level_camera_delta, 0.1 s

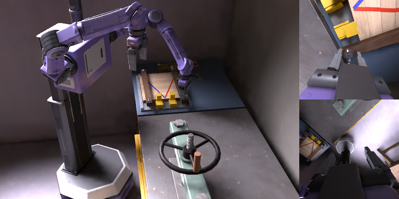R -58 648 1217, 0 100 0, -40 0 -92, 94. L 193 1108 1641, 0 100 0, 42 0 91, 43. Base. Camera 1197, -1 57 82, 100 1 0

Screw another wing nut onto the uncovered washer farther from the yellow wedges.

R500500500 L499485502500496500500 B500500500
